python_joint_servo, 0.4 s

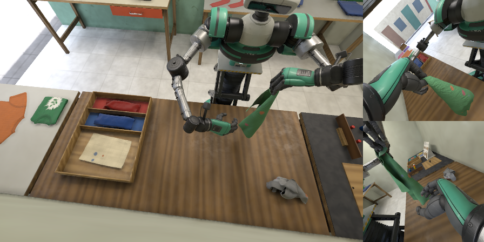R joints 71 38 -64 64 137 -88 -13, 476 -99 283, -76 45 -46, 52 86 -1, 36, tips 15 22 124, 21 72 125, 4 72 125, -12 73 121, -28 73 109. L joints 86 28 -46 84 120 -98 -45, 422 37 458, -8 -21 -98, 37 90 -22, 0, tips 13 -40 125, 21 -47 125, 6 -49 126, -12 -47 122, -27 -48 110. Torso joints 315. Base. Camera 889 -288 962, -47 -5 -88, -12 99 1
right.servo_j([1.245, 0.655, -1.118, 1.116, 2.393, -1.536, -0.232])
right.gripper.move(0.036)
right.move_thumb(0.015, 0.022, 0.124)
right.move_index(0.021, 0.072, 0.125)
right.move_middle(0.004, 0.072, 0.125)
right.move_ring(-0.012, 0.073, 0.121)
right.move_little(-0.028, 0.073, 0.109)
left.servo_j([1.509, 0.496, -0.810, 1.463, 2.102, -1.710, -0.785])
left.gripper.move(0.000)
left.move_thumb(0.013, -0.040, 0.125)
left.move_index(0.021, -0.047, 0.125)
left.move_middle(0.006, -0.049, 0.126)
left.move_ring(-0.012, -0.047, 0.122)
left.move_little(-0.027, -0.048, 0.110)
torso.move(0.315)
base.move(0.000, 0.000, 0.000)

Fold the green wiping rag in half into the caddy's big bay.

right.servo_j([1.219, 0.737, -1.142, 1.348, 2.402, -1.332, -0.124])
right.gripper.move(0.029)
right.move_thumb(0.015, 0.025, 0.124)
right.move_index(0.021, 0.068, 0.125)
right.move_middle(0.004, 0.069, 0.125)
right.move_ring(-0.012, 0.069, 0.121)
right.move_little(-0.027, 0.071, 0.109)
left.servo_j([1.512, 0.495, -0.809, 1.463, 2.103, -1.712, -0.785])
left.move_thumb(0.019, -0.073, 0.107)
left.move_index(0.019, -0.031, 0.116)
left.move_middle(0.005, -0.038, 0.120)
torso.move(0.314)
